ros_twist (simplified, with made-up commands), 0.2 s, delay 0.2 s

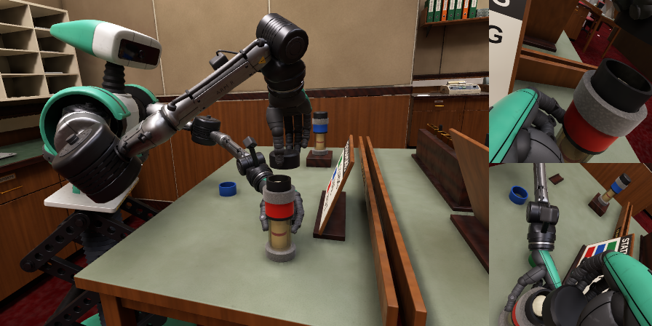R 501 -393 1027, 0 -2 -100, 31 95 -1, 52, tips 16 13 124, 21 79 125, 4 81 125, -13 74 122, -27 76 109. L 497 -381 865, -31 -81 -50, -93 36 0, 29, tips 14 -17 124, 15 -76 125, 6 -45 63, -10 -42 56, -22 -42 51. Base. Camera 383 -944 1171, 8 96 -27, 99 -10 -6

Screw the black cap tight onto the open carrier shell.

right_twist: {linear: {x: -0.003, y: 0.003, z: 0.002}, angular: {x: 0.00, y: 0.00, z: 0.00}}
right_gripper: {position: 0.038}
right_thumb: {thumb_x: 0.000, thumb_y: 0.000, thumb_z: 0.000}
right_index: {index_x: 0.000, index_y: 0.000, index_z: 0.000}
right_middle: {middle_x: 0.000, middle_y: 0.000, middle_z: 0.000}
right_ring: {ring_x: 0.000, ring_y: 0.000, ring_z: 0.000}
right_little: {little_x: 0.000, little_y: 0.000, little_z: 0.000}
left_twist: {linear: {x: 0.000, y: 0.000, z: 0.000}, angular: {x: 0.00, y: 0.00, z: 0.00}}
left_gripper: {position: 0.013}
left_thumb: {thumb_x: 0.000, thumb_y: 0.000, thumb_z: 0.000}
left_index: {index_x: 0.000, index_y: 0.000, index_z: 0.000}
left_middle: {middle_x: 0.000, middle_y: 0.000, middle_z: 0.000}
left_ring: {ring_x: 0.000, ring_y: 0.000, ring_z: 0.000}
left_little: {little_x: 0.000, little_y: 0.000, little_z: 0.000}
cmd_vel: {linear: {x: 0.000, y: 0.000}, angular: {z: 0.00}}
